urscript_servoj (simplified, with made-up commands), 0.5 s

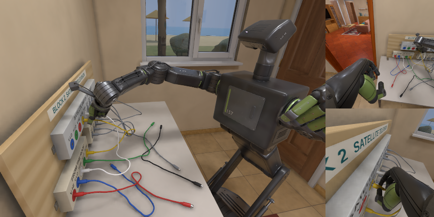R joints 103 19 -108 54 66 -103 147, 658 -295 203, 42 -16 -89, -33 -94 1, 0, tips 17 35 107, 18 56 109, 6 45 63, -10 43 56, -22 42 51. L joints 130 82 -72 124 114 -85 71, 322 238 409, 5 -58 -82, -100 -10 0, 10, tips 17 -29 107, 18 -65 108, 6 -44 74, -10 -40 66, -21 -39 60. Torso joints 377. Base. Camera 693 367 574, -45 -77 -45, -87 49 3
right: servoj([1.8044, 0.3300, -1.8804, 0.9386, 1.1448, -1.7932, 2.5638])
right: rq_move(254)
right: set_thumb([0.017, 0.035, 0.107])
right: set_index([0.018, 0.056, 0.109])
right: set_middle([0.006, 0.045, 0.063])
right: set_ring([-0.010, 0.043, 0.056])
right: set_little([-0.022, 0.042, 0.051])
left: servoj([2.2655, 1.4234, -1.2606, 2.1576, 1.9891, -1.4816, 1.2395])
left: rq_move(229)
left: set_thumb([0.017, -0.029, 0.107])
left: set_index([0.018, -0.065, 0.108])
left: set_middle([0.006, -0.044, 0.074])
left: set_ring([-0.010, -0.040, 0.066])
left: set_little([-0.021, -0.039, 0.060])
set_torso([0.377])
set_base([0.000, 0.000, 0.0000])

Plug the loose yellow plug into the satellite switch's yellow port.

right: servoj([1.8018, 0.2883, -1.9221, 0.8607, 1.1439, -1.7416, 2.5746])
right: rq_move(255)
right: set_thumb([0.023, 0.066, 0.082])
right: set_index([0.026, 0.027, 0.082])
right: set_middle([0.006, 0.045, 0.062])
right: set_ring([-0.010, 0.043, 0.055])
left: servoj([2.2636, 1.4216, -1.2623, 2.1587, 1.9865, -1.4790, 1.2408])
left: set_thumb([0.017, -0.030, 0.107])
left: set_index([0.018, -0.064, 0.108])
left: set_ring([-0.010, -0.040, 0.065])
left: set_little([-0.021, -0.039, 0.059])
set_base([0.000, 0.000, -0.0004])
